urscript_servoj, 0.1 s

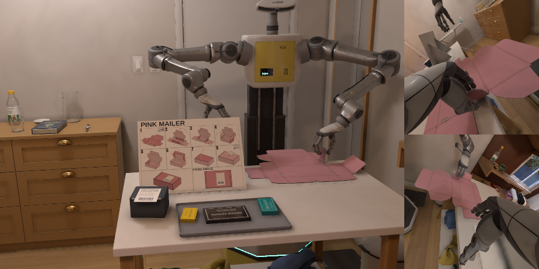R joints 15 89 -31 130 92 -42 -21, 470 -354 191, 0 0 -100, 50 87 0, 104, tips 9 -10 133, 25 113 135, 6 113 135, -11 114 131. L joints 63 60 -93 114 96 -24 -39, 510 148 54, 0 -8 -100, -2 100 -8, 32, tips 15 -27 134, 25 -74 136, 7 -75 135, -11 -76 131. Torso joints 806. Base. Camera 2360 -526 633, -97 6 -25, 6 100 -2
servoj([0.2698, 1.5616, -0.5374, 2.2719, 1.6082, -0.7341, -0.3622]) # right
rq_move(0) # right
set_thumb([0.009, -0.010, 0.133]) # right
set_index([0.025, 0.113, 0.135]) # right
set_middle([0.006, 0.113, 0.135]) # right
set_ring([-0.011, 0.114, 0.131]) # right
servoj([1.0923, 1.0536, -1.6262, 1.9853, 1.6697, -0.4218, -0.6725]) # left
rq_move(177) # left
set_thumb([0.015, -0.027, 0.134]) # left
set_index([0.025, -0.074, 0.136]) # left
set_middle([0.007, -0.075, 0.135]) # left
set_ring([-0.011, -0.076, 0.131]) # left
set_torso([0.806])
set_base([0.000, 0.000, 0.0000])

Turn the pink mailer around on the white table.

set_thumb([0.008, -0.009, 0.133]) # right
set_middle([0.007, 0.113, 0.136]) # right
set_ring([-0.012, 0.115, 0.131]) # right
rq_move(200) # left
set_thumb([0.015, -0.031, 0.134]) # left
set_index([0.025, -0.068, 0.136]) # left
set_middle([0.007, -0.071, 0.135]) # left
set_ring([-0.011, -0.071, 0.131]) # left
